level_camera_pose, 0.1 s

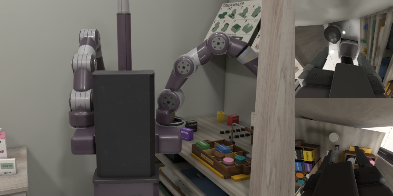R 516 445 1189, 7 99 -13, -76 -3 -65, 67. L -260 472 1695, 0 100 0, 100 0 2, 94. Base. Camera 605, 0 22 97, 100 1 0
R629611547507599487424497435067 L435618674500600500600500502094 B500500500

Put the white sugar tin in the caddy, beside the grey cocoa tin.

R641617546513599491446499416067
